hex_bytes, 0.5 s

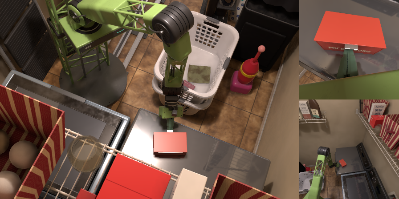R 191 1792 626, 0 62 -79, -93 -29 -23, 0. Base. Camera 1801, 5 91 41, 100 -5 0

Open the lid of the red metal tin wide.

95188A726800800800FFC800800800
